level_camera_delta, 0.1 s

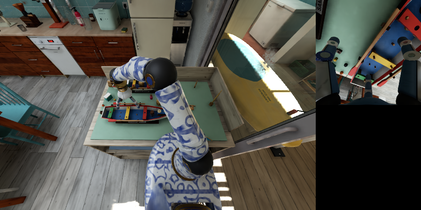R -209 623 430, 1 100 2, 4 2 -100, 142, tips 0 -82 147, 71 41 147, -70 41 146. Base. Head 0 57. Camera 1594, 0 84 55, 100 0 0

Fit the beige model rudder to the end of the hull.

R506494501500504501497t500509500i495497500m505497500 B500500500
